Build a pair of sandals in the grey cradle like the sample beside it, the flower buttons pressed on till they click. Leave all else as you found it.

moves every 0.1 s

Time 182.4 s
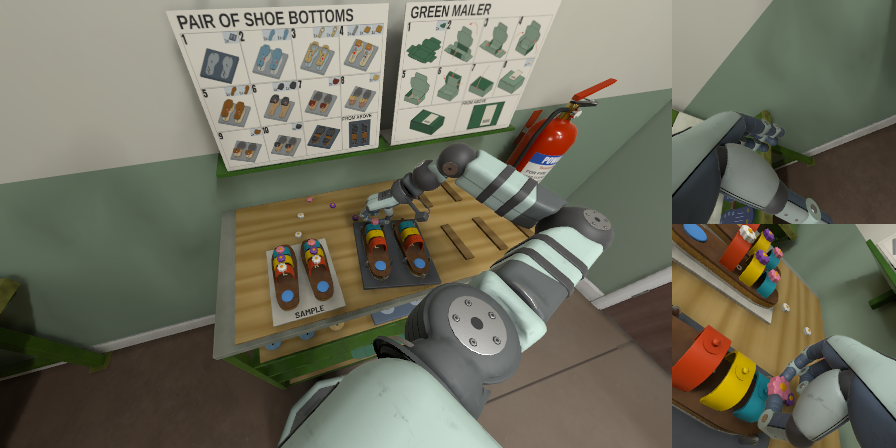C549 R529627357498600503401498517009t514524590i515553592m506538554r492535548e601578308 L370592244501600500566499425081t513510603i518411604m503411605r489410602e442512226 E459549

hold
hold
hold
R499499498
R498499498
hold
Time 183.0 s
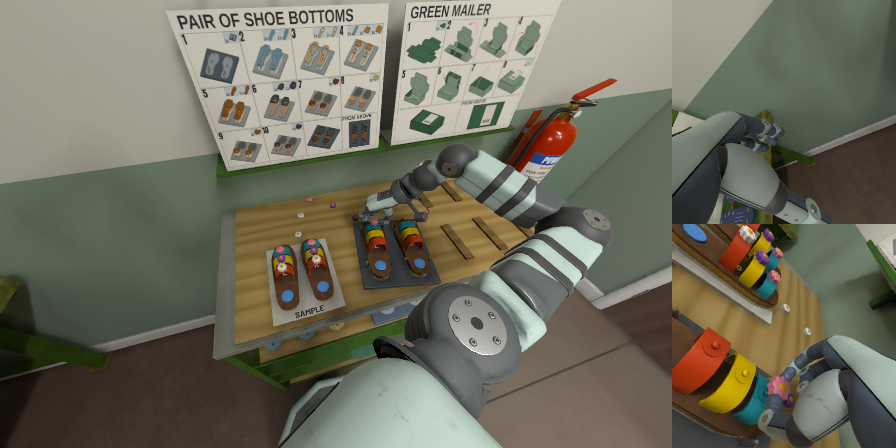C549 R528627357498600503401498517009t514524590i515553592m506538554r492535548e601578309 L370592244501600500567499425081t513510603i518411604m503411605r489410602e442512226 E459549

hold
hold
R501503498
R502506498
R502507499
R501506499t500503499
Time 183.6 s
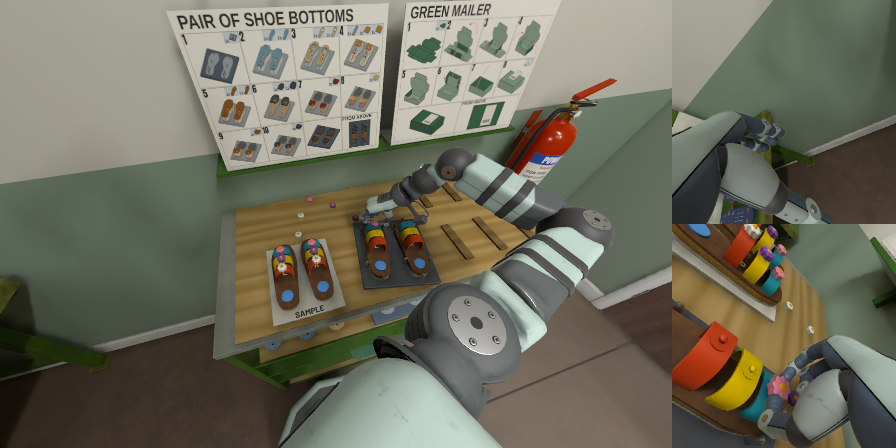C549 R528630357498600503401498517009t514524590i515553592m506538554r492535548e601579308 L370592244501600500567499425081t513510603i518411604m503411605r489410602e442512227 E459549

R500504499t500501500i500499500
Rt500499500i500501500
hold
Rt500499500i500501500
Rt500498500i500501500
Rt500496500i500503500
Rt499495500i499506500m500499502r500499502
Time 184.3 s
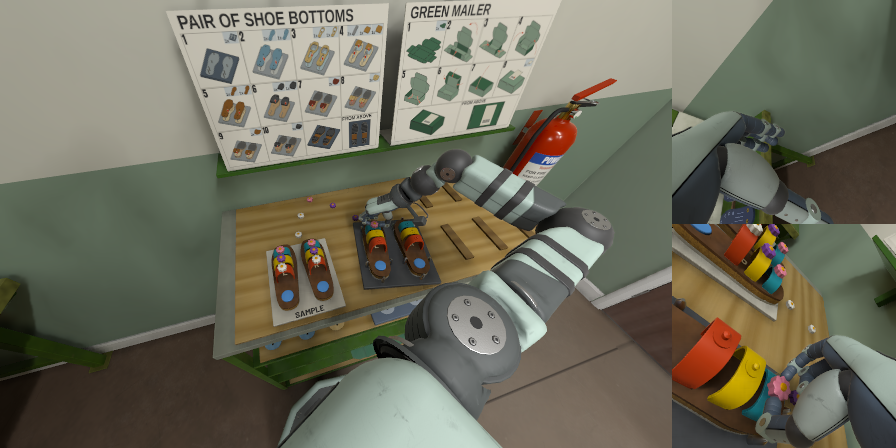C549 R529631357498600503401498517013t514521591i515555592m506538554r492535548e601579308 L370592244501600500567499425081t513510603i518411604m503411605r489410602e442512226 E459549

Rm500500505r500499504
Rt500499500m500499506r500499505
Ri500501500m500500505r500500505
R500498498m500500504
R500491498
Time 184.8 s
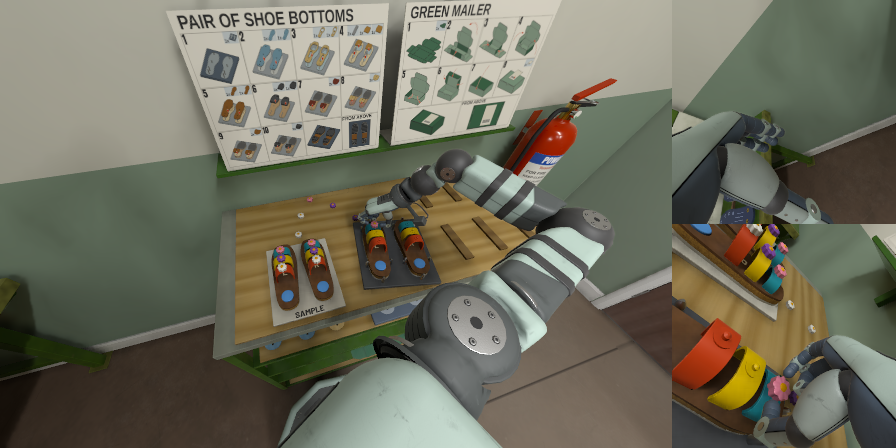C549 R529630357499600503401498517018t514518591i514560592m506537561r492534555e601579308 L370592244501600500567499425081t513510603i518411604m503411605r489410602e442512226 E459549

R497484500501501500500t500499500
R484483509503503500500r500500501
R469488519505506500500
R456498527507510499500
R448507532509513498500
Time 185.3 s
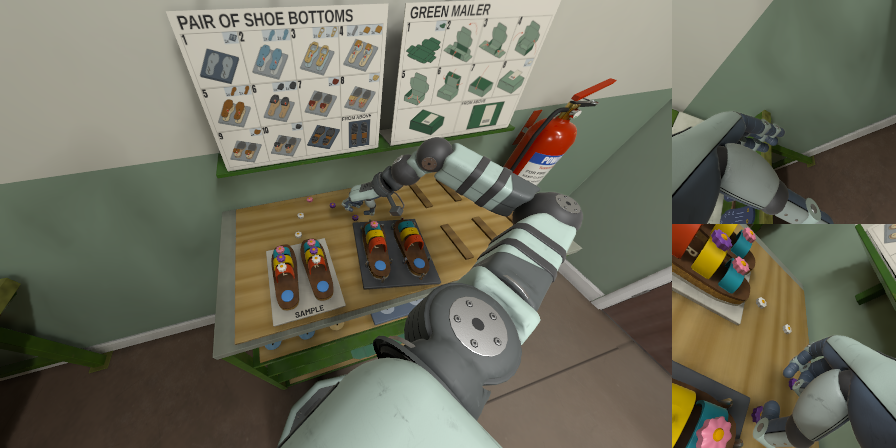C549 R514626367500599511404497528019t514518591i514560592m506537562r492534556e594578317 L369592244501600500567499425081t513510603i518411604m503411605r489410602e442512227 E459549

R445512533511514498500
R446513533511514497500
R447513533511514497500
R447514533511514496500e442505533
R453517534510513496500
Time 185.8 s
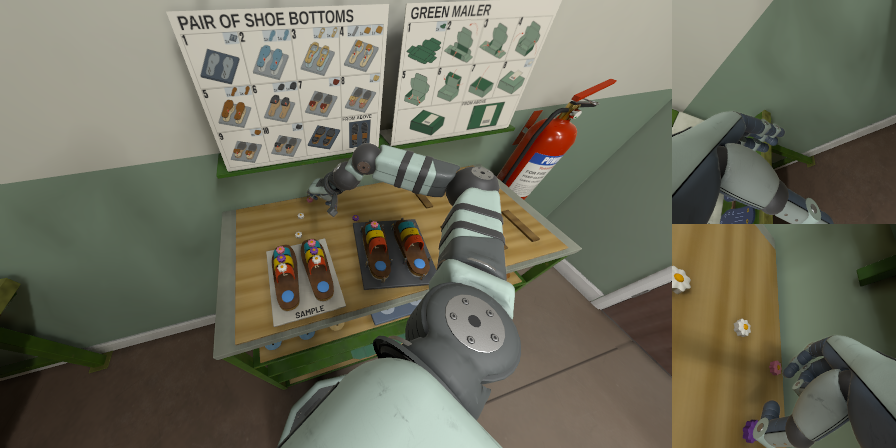C549 R486633385510596528414495550019t514518591i514560592m506537562r492534556e569578336 L370592244501600500567499425081t513510603i518411604m503411605r489410602e443513226 E459549

R462521533508510497500
R478520527505506498500
R491516519503503499500
R498508510
hold
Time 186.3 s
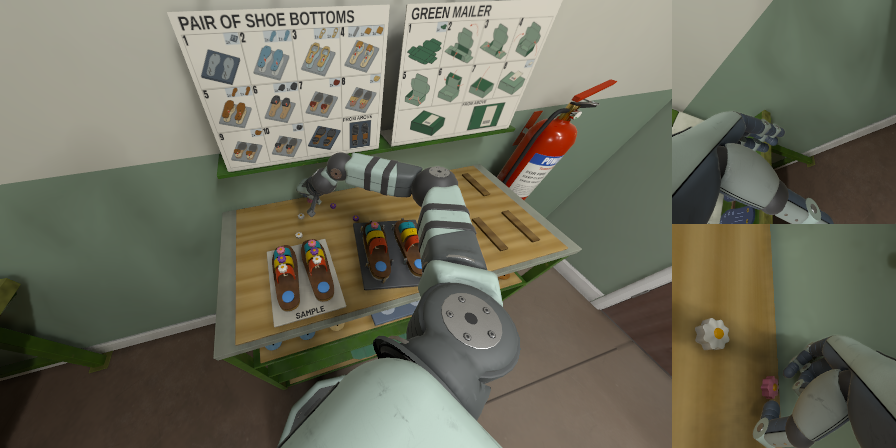C549 R477641396515593532418494557019t514518591i514560592m506537562r492534556e554582341 L370593244501600500567499425081t513510603i518411604m503411605r489410602e443512226 E459549

hold
hold
R499503504
R499507508499499499500
R499511508
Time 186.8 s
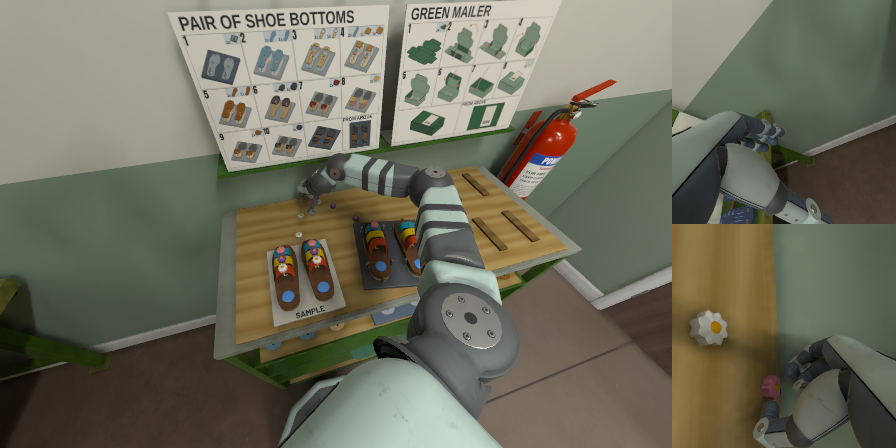C549 R477643399516594532417495556019t514518591i514560592m506537562r492534556e552582341 L370593244501600500566499425081t513510603i518411604m503411605r489410602e443512226 E459549

R499511505
R500507501
R500502499
hold
Rt500501501i500498500
Rt501505501i501495500
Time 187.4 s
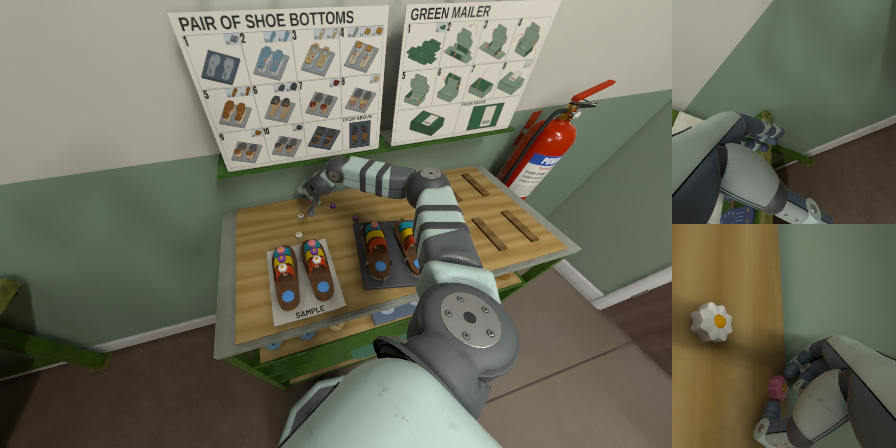C549 R477646400515594532417495556018t513518590i514560592m506537562r492534556e550583341 L370593244501600500567499425081t513510603i518411604m503411605r489410602e443512227 E459549

Ri501495500
Ri500495499
Rt501503500i500495500
Rt501503500i500495500
Rt501503500i500495500
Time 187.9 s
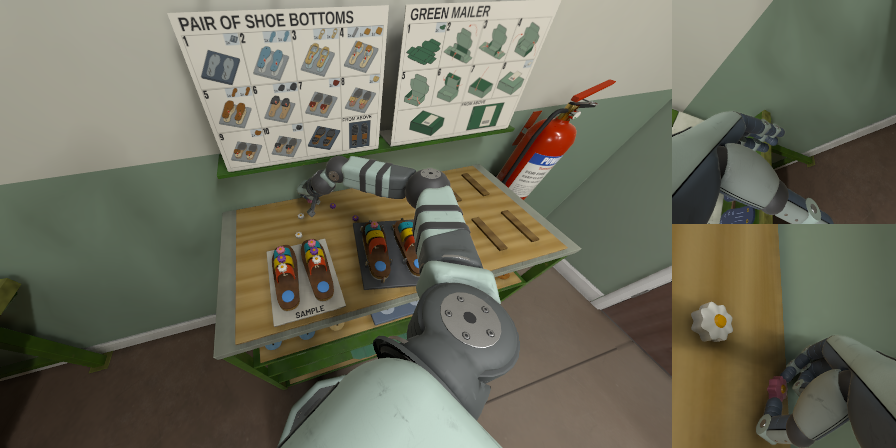C549 R477646400516594532417495556012t513521590i515554592m506537562r492534556e550583342 L370593244501600500567499425081t513510603i518411604m503411605r489410602e442512227 E459549

Rt501499500i500499500
Rt501502499i501497498m500500499r500500499
Rt501503499i501497498m500500497r500500497
Rt501504499i501496498
Rm500500497
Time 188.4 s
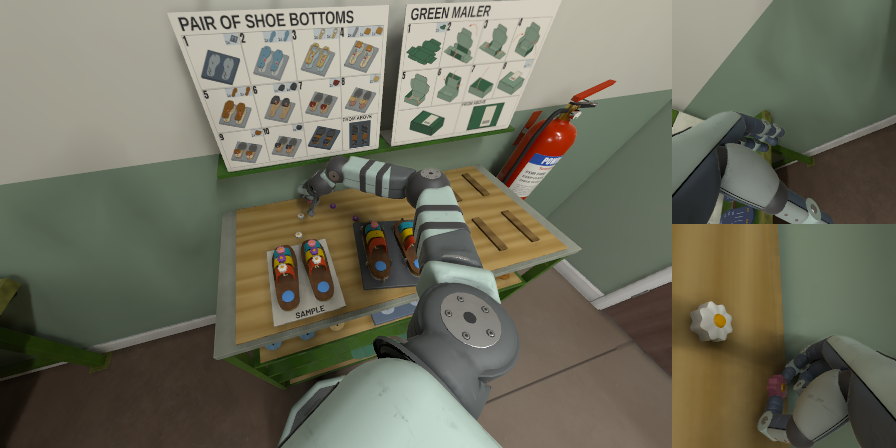C549 R477646400515594532417495556009t514523590i515552591m506537559r492534553e550583341 L370593244501600500567499425081t513510603i518411604m503411605r489410602e443512227 E459549

Rm500500497r500500498
hold
hold
R501496496m500500498r500500498
R503491492
R510487483
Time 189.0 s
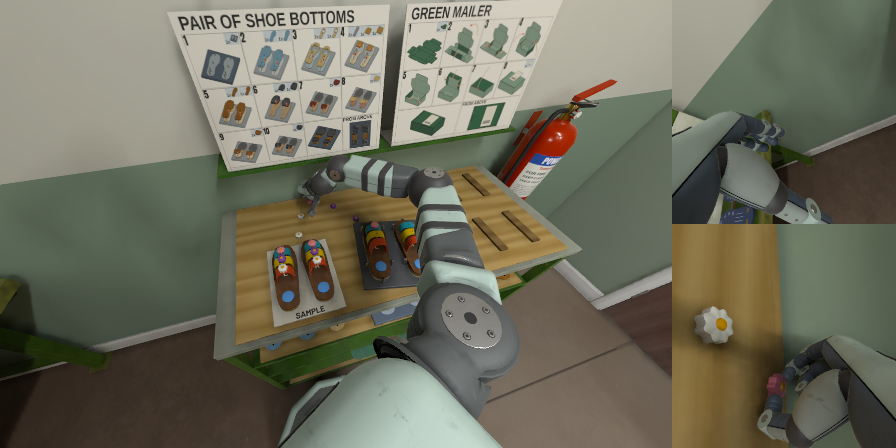C549 R478644397516594532417495556008t514524590i515552591m506537555r492534550e552583341 L370593244501600499566499425081t513510603i518411604m503411605r489410602e443512226 E459549

R519485474500499500500i501495499m500500498r500501498
R535485470500498500500e540496488
R548486471500497500500e552499482
R555486472500496500500
R557486474500496500500
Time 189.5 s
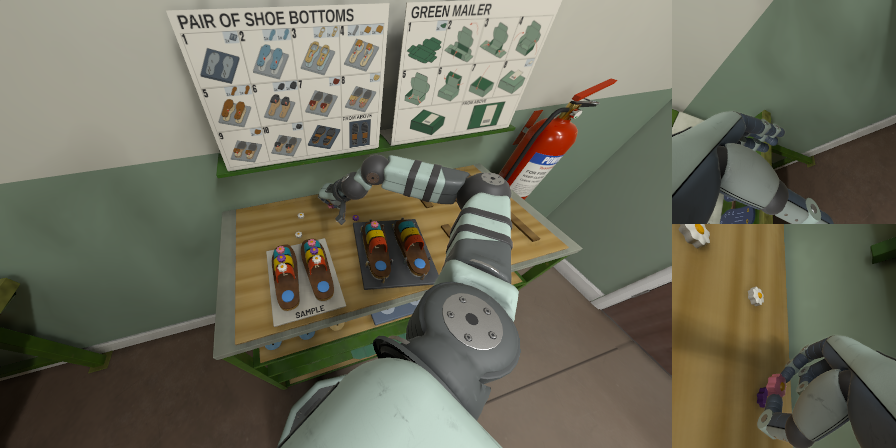C549 R500636383514593533414494551008t514524590i516552592m506537554r492535548e575580333 L370592244501600500566499425081t513510603i518411604m503411605r489410602e443512226 E459549

R557487474500496500500
R556487474500496500500
R556487474500496500500
R556486474500497500500
R557487474500497500500
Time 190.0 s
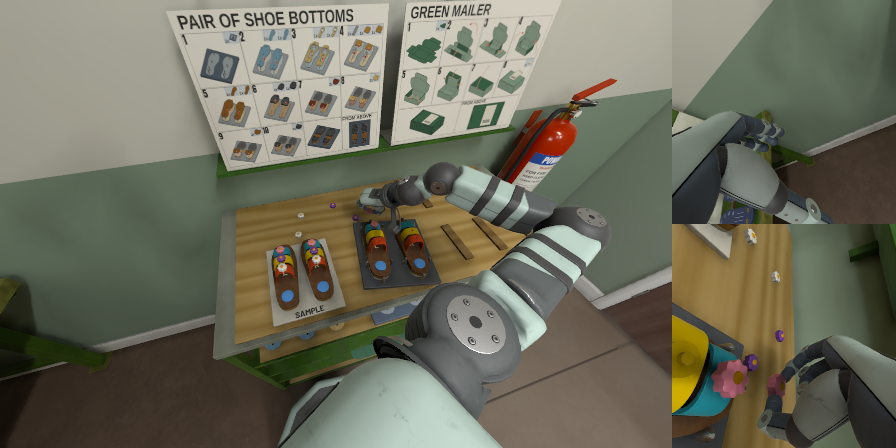C549 R530629371511593534411494546008t514524590i516552592m506537554r492535548e601579309 L370592244501600500566499425081t513510603i518411604m503411605r489410602e442512226 E459549

R557487474500496500500e530500442
R553489476500497500500
R547491478500498500500
R533498484
R521504491
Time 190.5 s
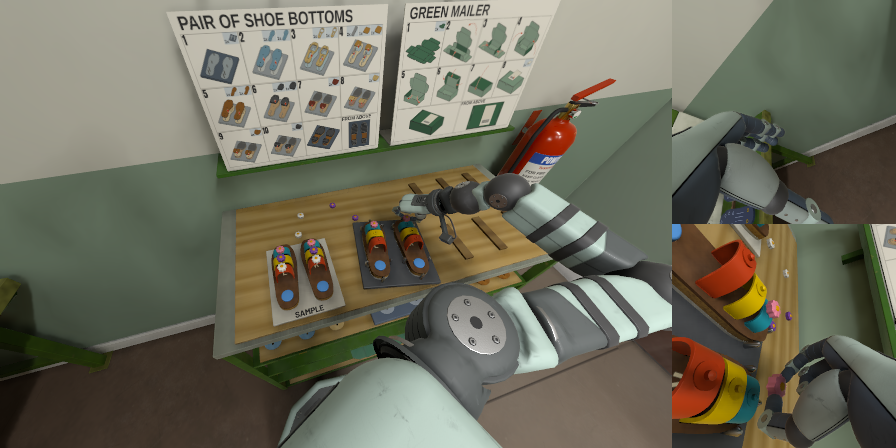C549 R553626361510593535409494542008t514524590i516552592m506537554r492535548e611580283 L369592245501600500567499425081t513510603i518411604m503411605r489410602e442512227 E459549

R509505496
hold
hold
hold
R500501499
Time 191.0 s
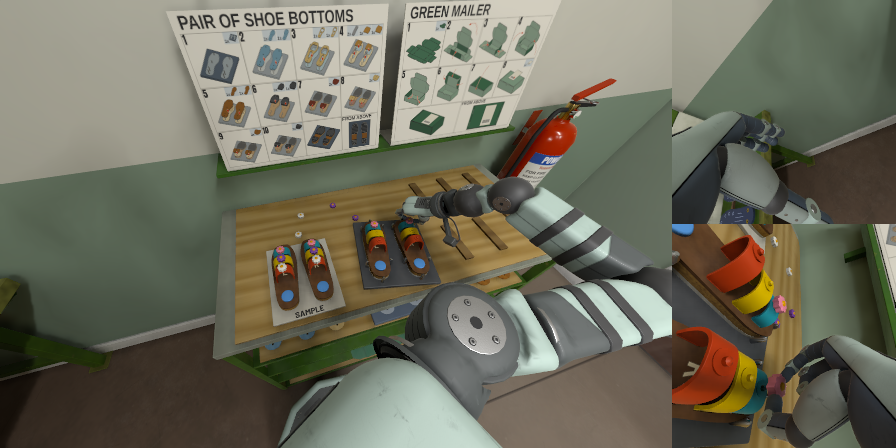C549 R554627360510593535409494542008t514524590i516552592m506537554r492535548e612580280 L369592245501600500566499425081t513510603i518411604m503411605r489410602e442512227 E459549

R501504500
R501505501
R500505500i500496498
R500503499t500501500i500499500
R500502498t500499500i500501500
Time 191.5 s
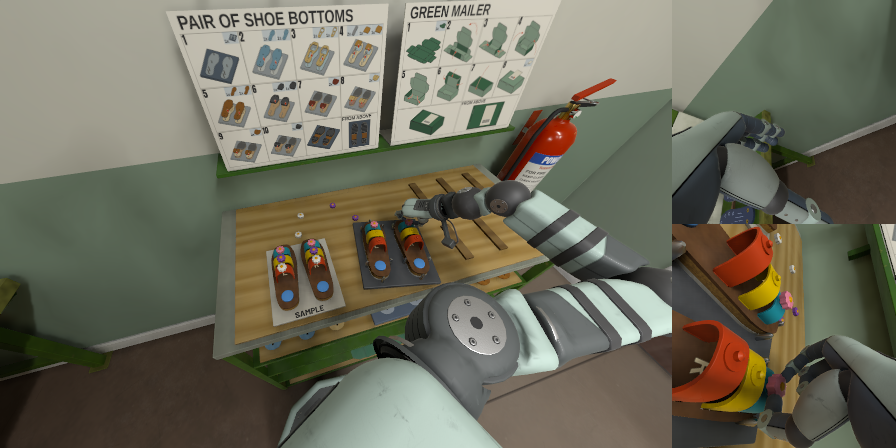C549 R555630361510593535409494542009t515524591i515553592m506537554r492535548e611580280 L369592245501600500567499425081t513510603i518411604m503411605r489410602e442512227 E459549

hold
Rt500499500i500501500
R500499499500499500500t500498500
Rt499496500i500503500
Rt499493500i499507499m500500503r500499502
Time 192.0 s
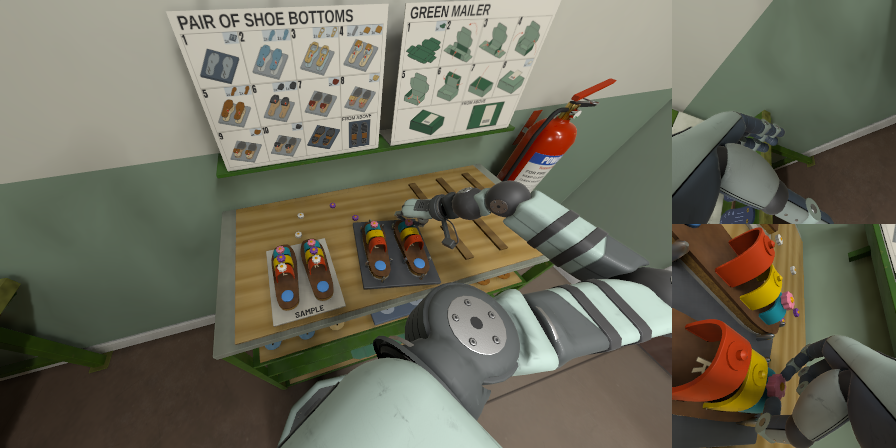C549 R555630361509593535409494541012t514521591i515555593m506537554r492535548e611580280 L369592245501600500567499425081t513510603i518411604m503411605r489410602e442512227 E459549

Rt499496500i499506499m500500505r500499504
Rt500499500m500499506r500499505
Ri499501500m499500505r500500505
R500498499m499500504
R500492499t500501500
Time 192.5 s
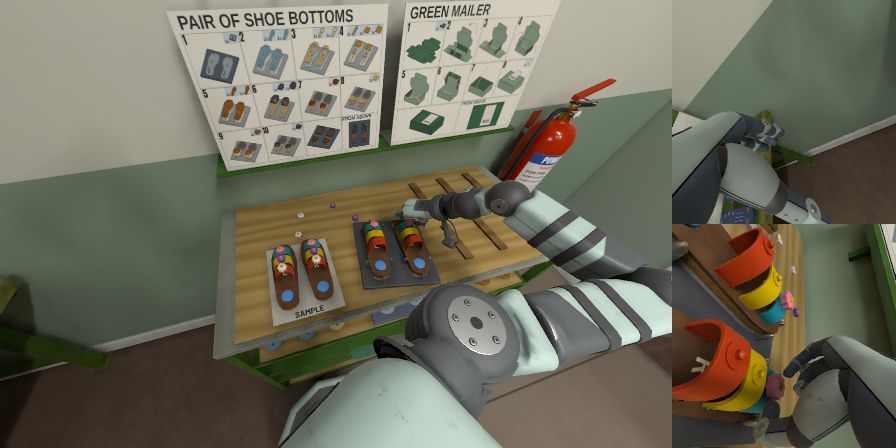C549 R555630361510593535409494541018t514518591i514561592m505537561r492534555e611580280 L369592245501600500567499425081t513510603i518411604m503411605r489410602e442512227 E459549

R497486499t500499500
R487483504499502500500t500499500
R475485510497504501500
R461494517494508502500
R452504521492510503500
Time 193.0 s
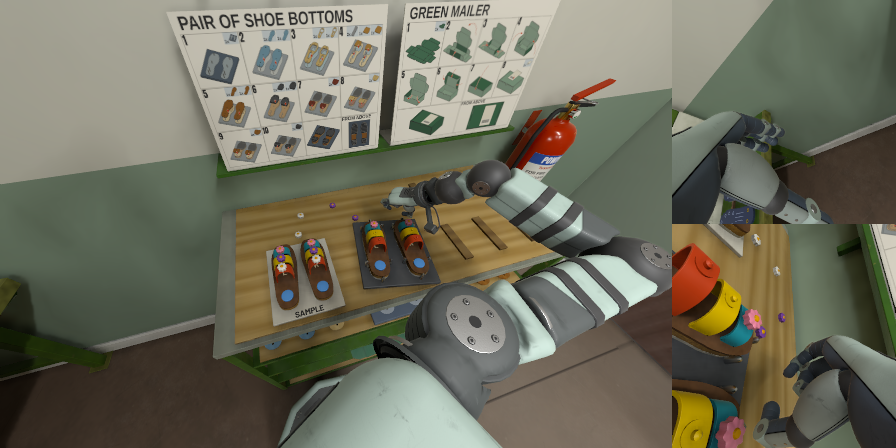C549 R542624367510595528413495549019t514517591i514561592m505537562r492534555e608578292 L369592245501600500567499425081t513510603i518411604m503411605r489410602e442513227 E459549

R447509523492512504500
R447511523492512504500
R448511522492512505500
R448511522492512505500
R449511523492512506500
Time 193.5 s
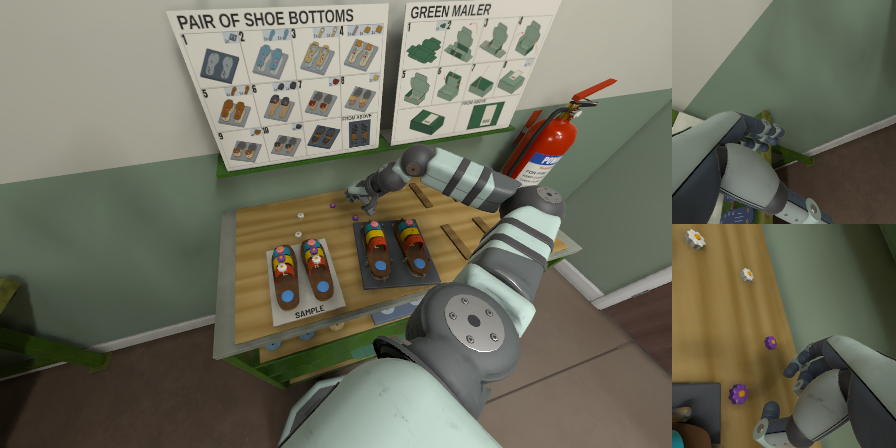C549 R514631378506599511426498567019t514517591i514561592m505537562r492534555e590578321 L370592244501600500567499425081t513510603i518411604m503411605r489410602e442512226 E459549

R451513524493511506500
R459516525495510505500
R469518525496508504500
R482517521
R492513514e486508507
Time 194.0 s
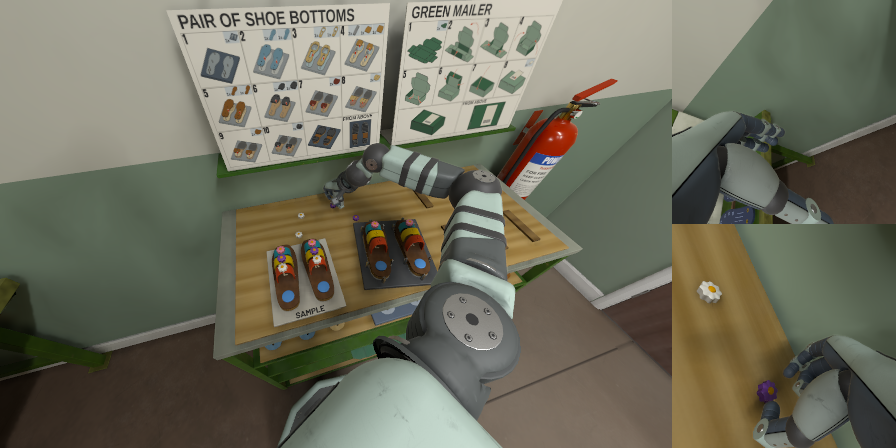C549 R498640390501600501436499577019t514517591i514561592m505537562r492534555e571580335 L370592244501600500567499425081t513510603i518411604m503411605r489410602e443512226 E459549

R498506506
R500501501
hold
R500499499500501500500
hold
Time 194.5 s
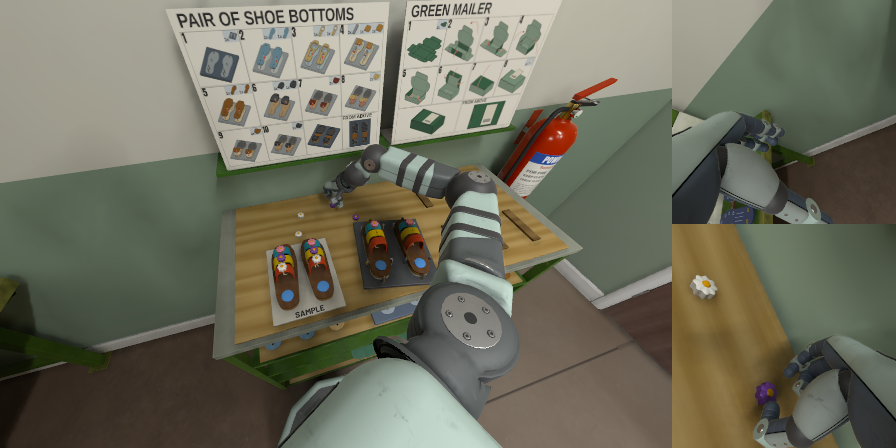C549 R497641392500600502436499577019t514517591i514561592m505537562r492534555e570581335 L370591244501600500567499425081t513510603i518411604m503411605r489410602e443512226 E459549

hold
R500508498500499501500
R501515497t500502500i500498500
R502513498t501505500i501495500
Ri501495500
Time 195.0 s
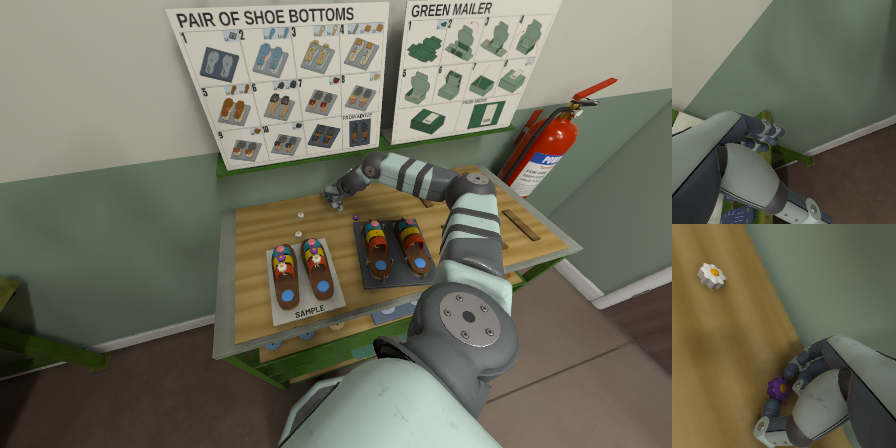C549 R497645392499600502436498577015t514520591i514558592m505537562r492534555e570582335 L370591244501600500567499425081t513510603i518411604m503411605r489410602e443512226 E459549

Ri501495500
Rt500502500i500495500
Rt500502500i500495500
Rt500502500i500495500
Rt500499500i500499500
Rt500501499i501497499m500500499r500500499
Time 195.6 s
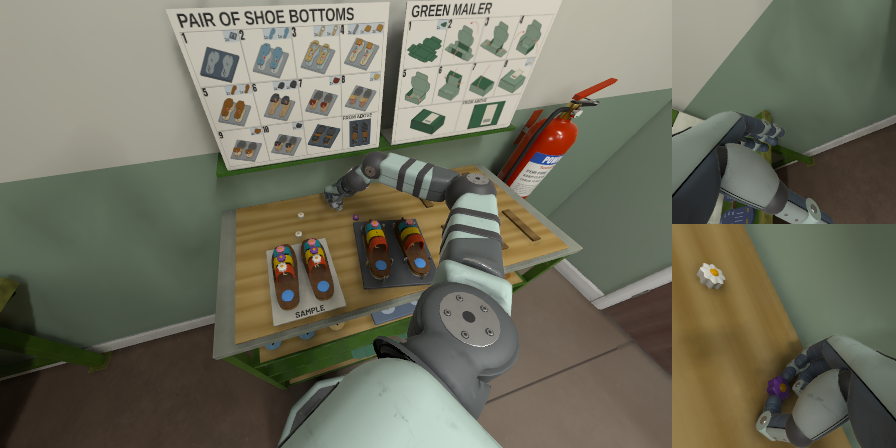C549 R497645392499600502436498577010t514523591i515554592m505537562r492534555e570582335 L370591244501600500567499425081t513510603i518411604m503411605r489410602e443512226 E459549

Rt500503498i501497498m501500497r500500498
Rt501504498i501495498
Rt500504499m500500497r500500498
R500499498m500500497r500500498
Rr500500498
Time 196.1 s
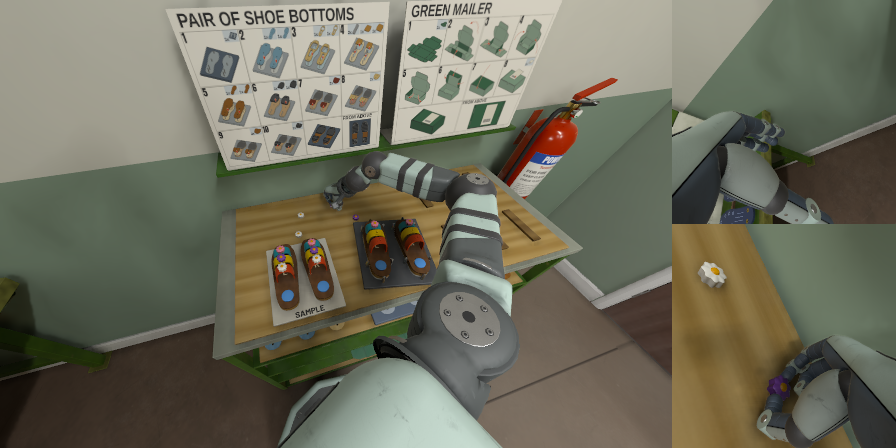C549 R498645392499600501436499577009t515524590i515553591m505537558r492534552e570582335 L370591244501600500567499425081t513510603i518411604m503411605r489410602e443512226 E459549

Rm500500497r500500498
hold
R500494499r500500498
R501488497
R507480492500498501500
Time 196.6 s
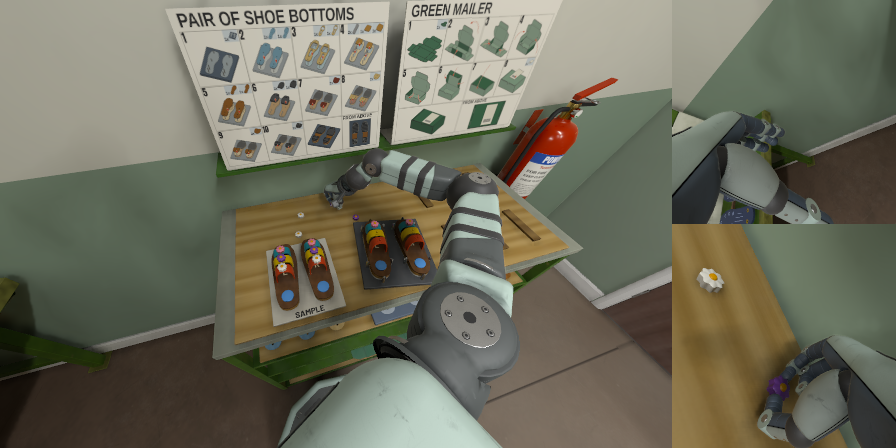C549 R498642391500600501435499576008t514524590i515553591m505537555r492534549e571581335 L370591244501600500567499425081t513510603i518411604m503411605r489410602e443512226 E459549

R516476484500496500500m500501499r499501499
R526474474500492500500
R533474465500487500500
R535476458500485501500
R532478454500485501500
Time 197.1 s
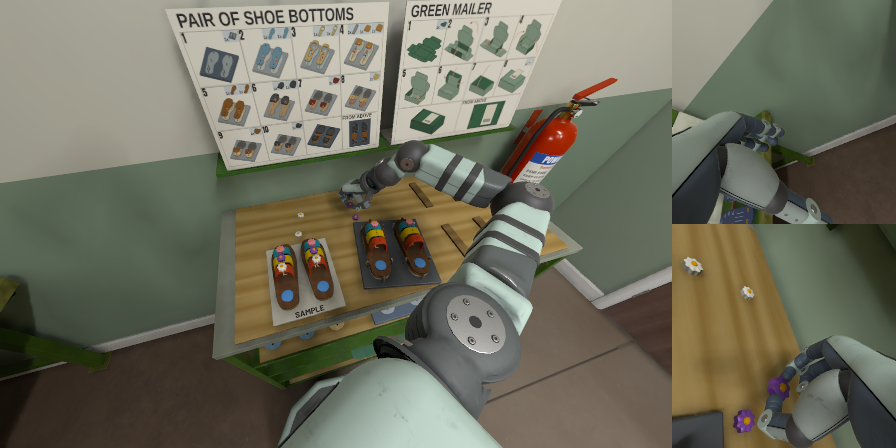C549 R512631377499600502424498564009t514524590i515553591m505538554r491535549e587578324 L370591244501600500567499425081t513510603i518411604m503411605r489410602e443512226 E459549

R530481451500484500500e534497463
R528483450500484500500e531495461
R526486452500486500500
R523489458499489500500
R516496470499493500500
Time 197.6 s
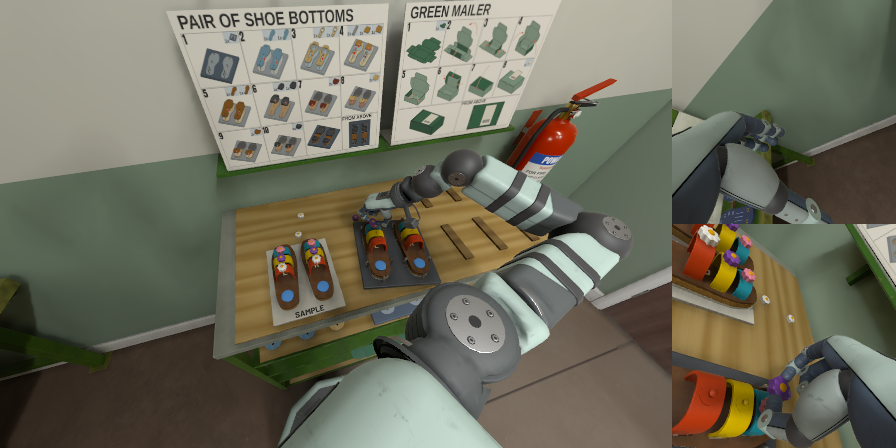C549 R527623352498600502409497542009t514524590i515553591m505538554r491535549e603577304 L370592244501600500567499425081t513510603i518411604m503411605r489410602e442512227 E459549

R509503482
R503504492
R501501497
hold
hold
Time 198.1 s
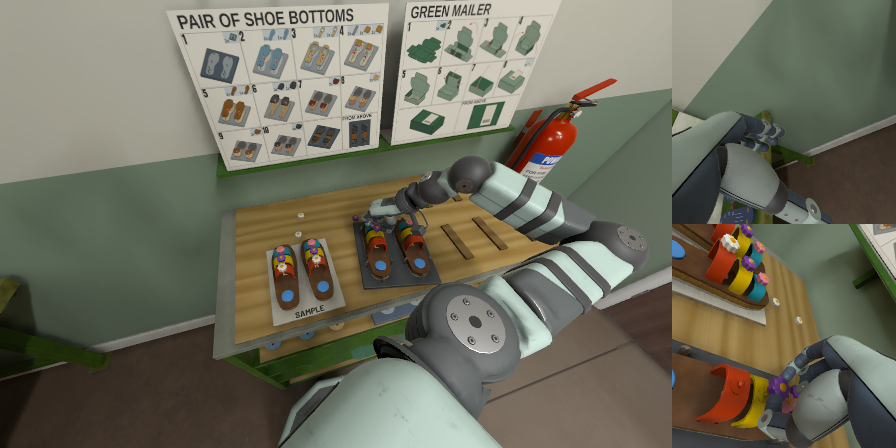C549 R529625349498600501409498541009t514524590i515553591m505538554r491535549e606578300 L370592244501600500566499425081t513510603i518411604m503411605r489410602e442512227 E459549

hold
hold
R501503499
R501507499
R501508499
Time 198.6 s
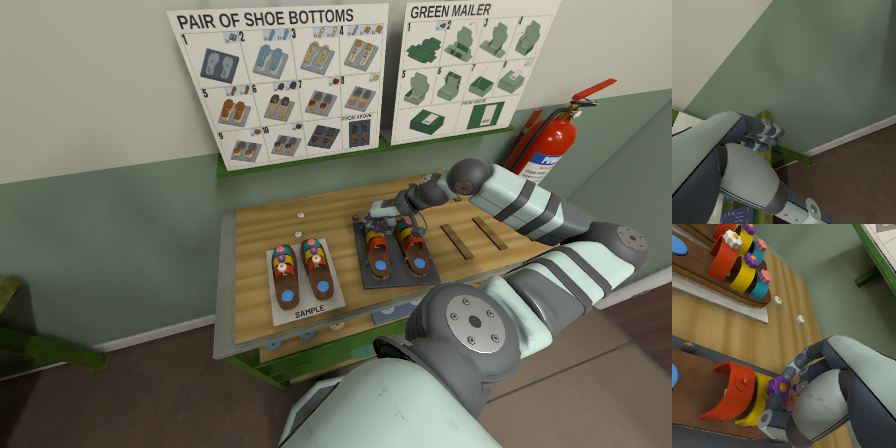C549 R529627349498600501409498541009t514524590i515553591m505538554r491535549e606578299 L370592244501600500567499425081t513510603i518411604m503411605r489410602e442512227 E459549

R501506499t500502499i500497499
R501503499t500501500i500499500
R500502498t500499500i500501500
hold
Rt500499500i500501500
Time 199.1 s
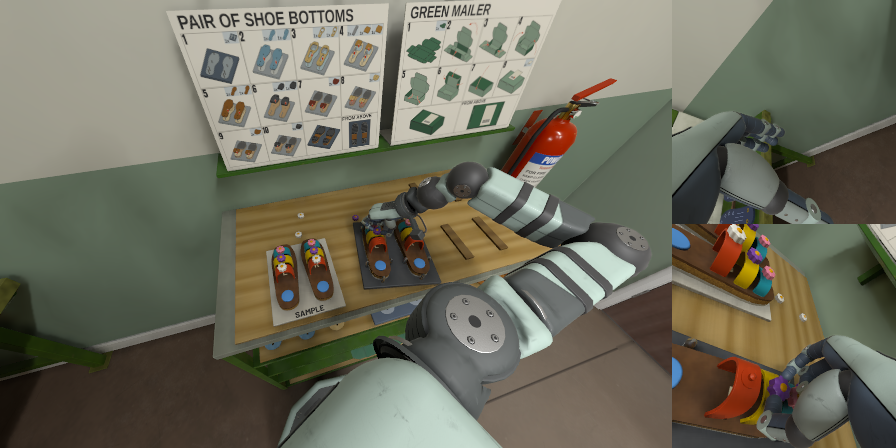C549 R529628349498600501409498541011t514523591i515555592m505538554r491535549e606578299 L370592244501600500567499425081t513510603i518411604m503411605r489410602e442512227 E459549

Rt500498500i500501500
Rt500496500i500503500
Rt499494500i499507500m500499502r500499502
Rt499496500i499506500m500499505r500499504
Rm500500505r500499505
Ri500501500m500500505r500499504
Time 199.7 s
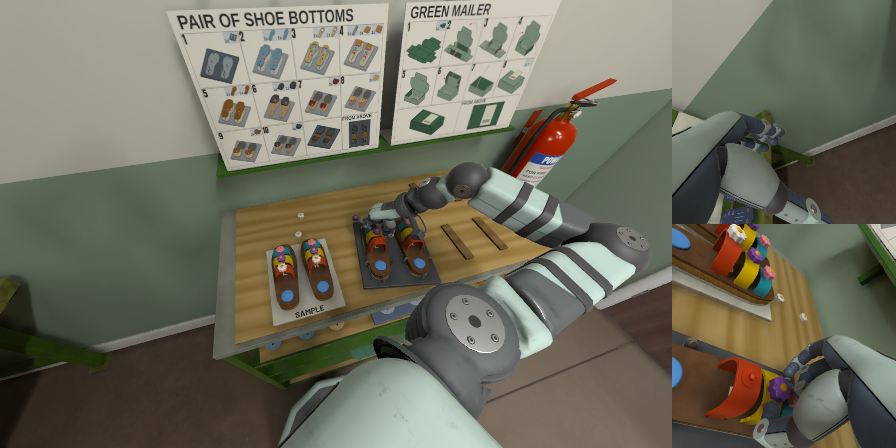C549 R529628349498600501409498541019t514517591i514561592m505537559r491534553e606578299 L370592244501600500567499425081t513510603i518411604m503411605r489410602e442512227 E459549

R500498499t500501500m500500504r500500503
R499492501
R496486506501499500500
R490487519500495500500
R483492533500489500500
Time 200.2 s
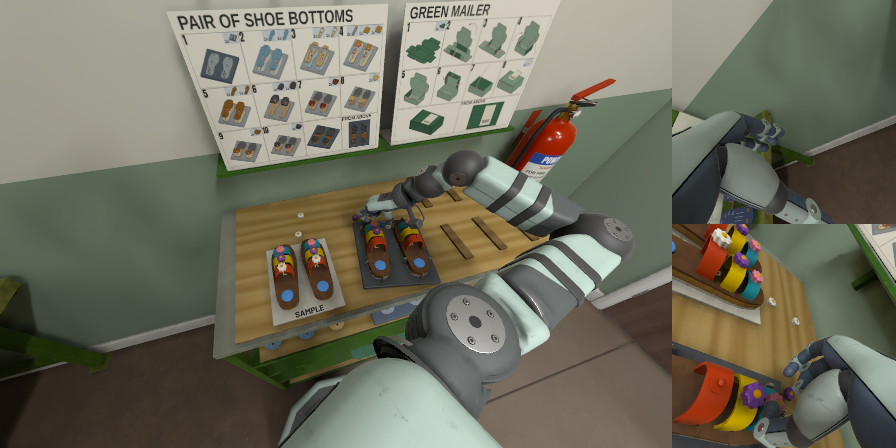C549 R526624355498600501407498536018t514518591i514561592m505537562r491534555e603578304 L369592245501600500567499425081t513510603i518411604m503411605r489410602e442512227 E459549

R477503545500484499500
R476514549501481499500
R481528541501481499500
R489536529501484500500
R495533517501490500500
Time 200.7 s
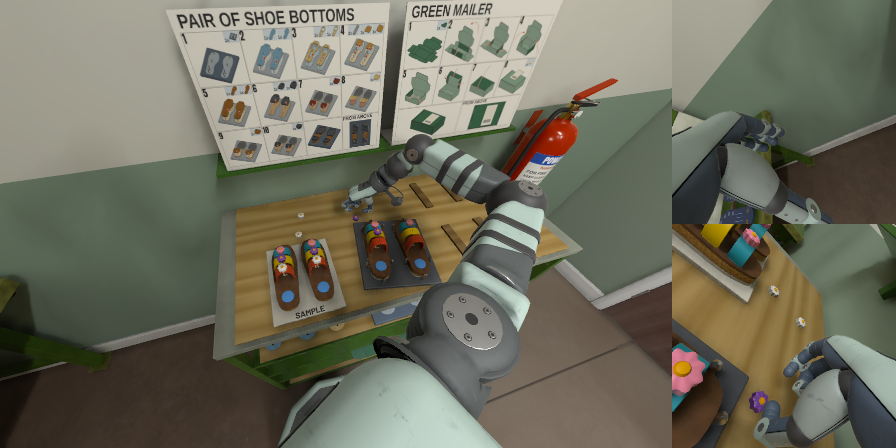C549 R517636375498600501400498506018t514518591i514561592m505537562r491534555e586578325 L370592244501600500567499425081t513510603i518411604m503411605r489410602e443512226 E459549

R498523509
R499511504501499500500
hold
hold
hold
R500504498
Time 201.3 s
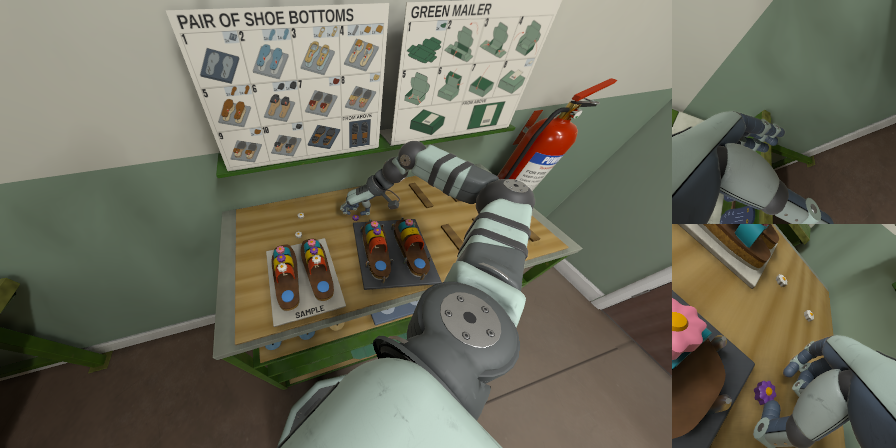C549 R516641377498600501400498504018t514518591i514561592m505537562r491534555e583580328 L370592244501600500567499425081t513510603i518411604m503411605r489410602e443512226 E459549

R500508497500501500500
R501511497
R501510498
R500506499
hold
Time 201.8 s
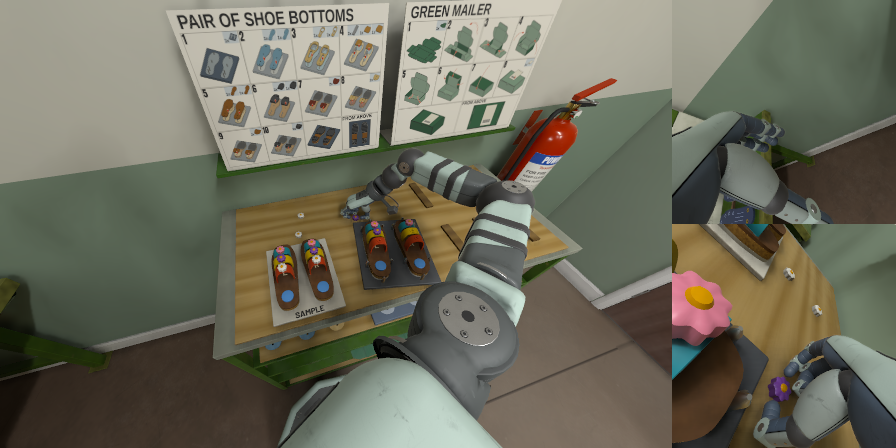C549 R516646377498600501400498505018t514518591i514561591m505537562r491534555e583580328 L370592244501600500567499425081t513510603i518411604m503411605r489410602e443512226 E459549

hold
Rt501501500i500498500
Rt501505500i500495500
hold
Ri500495500
Ri500495500
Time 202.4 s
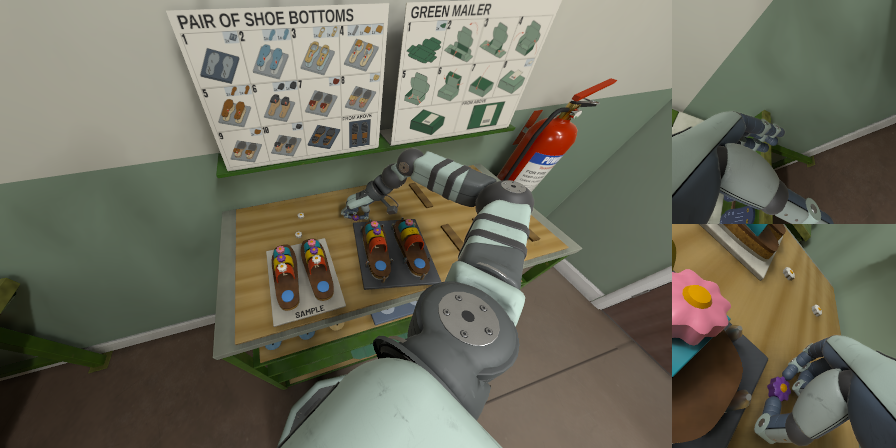C549 R516646377498600501400498505012t514521590i514556591m505537562r491534555e583580328 L370592244501600500566499425081t513510603i518411604m503411605r489410602e443512226 E459549

Rt500502500
Rt500502500i500496500
hold
Rt500501499i500498499
Rt500503499i501497499m500500497r500500498
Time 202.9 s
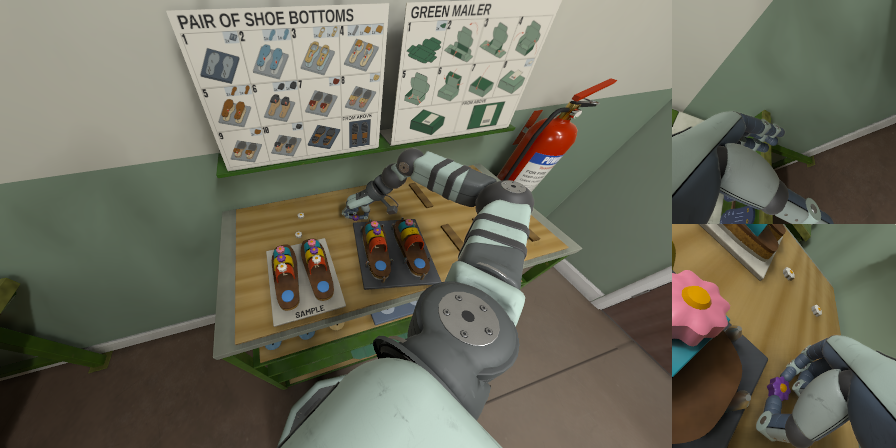C549 R516646377498600501400498505010t514523591i515553591m505537562r491534555e583580328 L370592244501600500567499425081t513510603i518411604m503411605r489410602e443512226 E459549

hold
Rt500504499i500496499r500500498
Ri500496499m500500497r500500498
Rr500500498
Rm500500497r500500498
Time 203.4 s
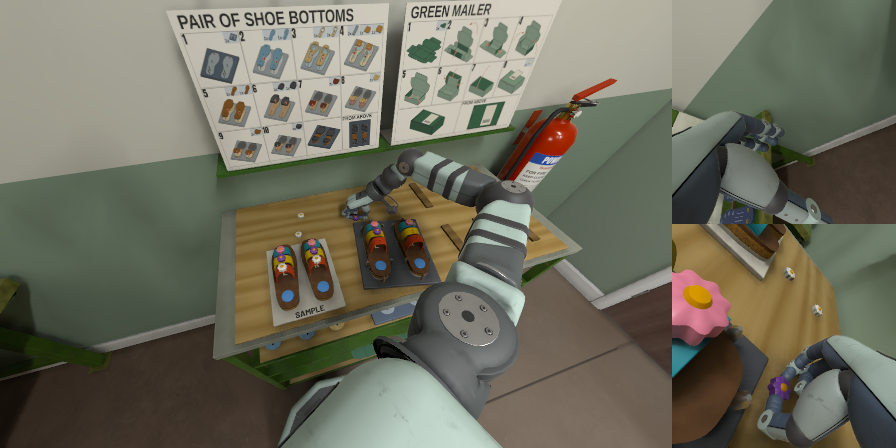C549 R516646377498600501400498505008t514524590i515553591m505537557r491534552e583580328 L370592244501600500567499425081t513510603i518411604m503411605r489410602e443512226 E459549

R500499498
R501493498t501503499m500500498r500500498
R504486498
R514479497501501500500
R527475493501502499500i501495498m500501499r500501498
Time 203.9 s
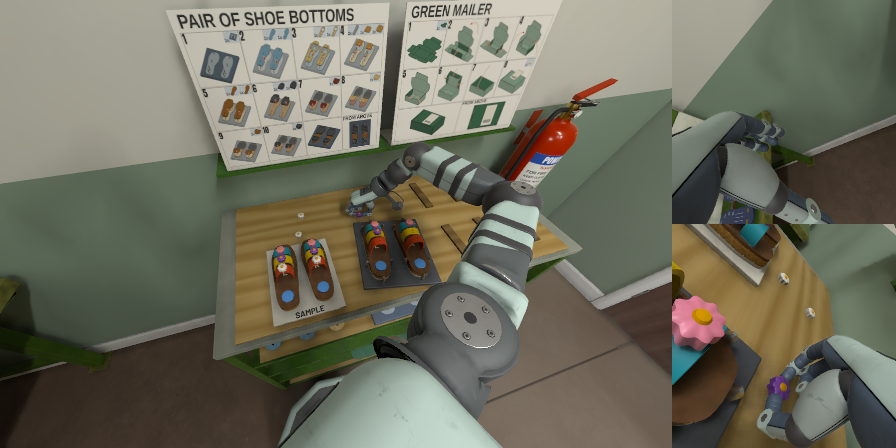C549 R521640376499600502400499506008t515524590i515553592m505537555r491534549e585579326 L370592244501600500566499425081t513510603i518411604m503411605r489410602e443512226 E459549

R541472486500503499500
R549472479500504500500
R550473469500505500500e534495460
R546476461500505500500e532494454
R540480457500504500500
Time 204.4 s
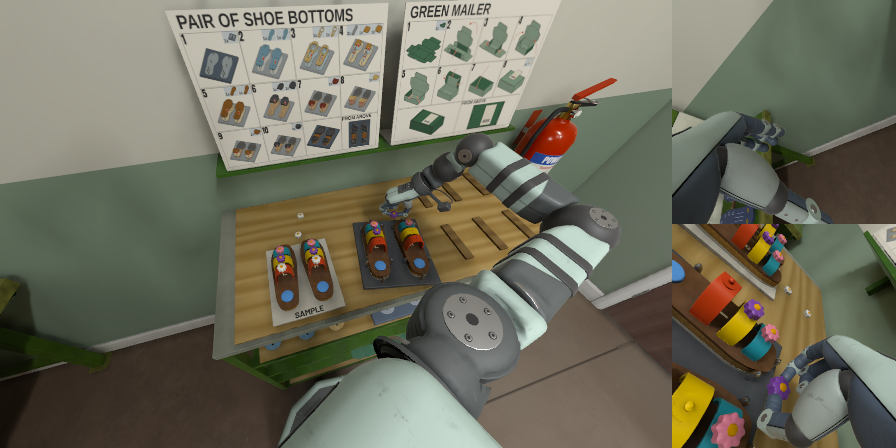C549 R545626362499600502401499514009t515524590i515553591m505538554r491535548e601577308 L370592244501600500567499425081t513510603i518411604m503411605r489410602e442512226 E459549

R533484459500503500500
R524493469500502499500e516494465
R514501481e507492478
R506504491
hold
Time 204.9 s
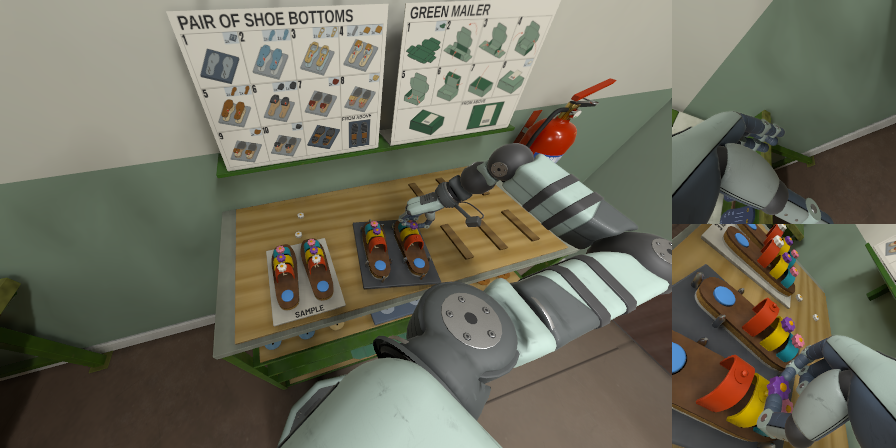C549 R554625351500600503401500516009t515524590i515553591m505538554r491535548e609575292 L369592245501600500566499425081t513510603i518411604m503411605r489410602e442512227 E459549

hold
hold
R501502498
R501506499
R501507500
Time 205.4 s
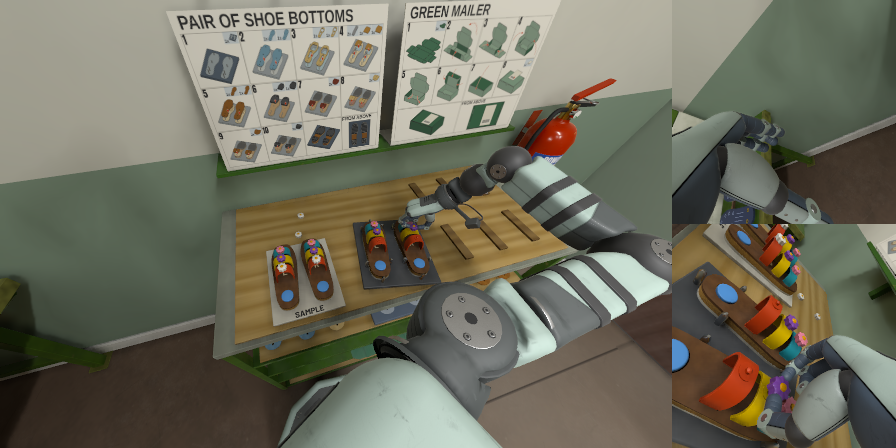C549 R555627351500600502401500516009t515524590i515553591m505538554r491535548e609575292 L369592244501600500567499425081t513510603i518411604m503411605r489410602e442512227 E459549

R500506499t500502499i501497499
R500504499t500501500i500499500
Rt500499500i500501500
R500500499
Rt500499500
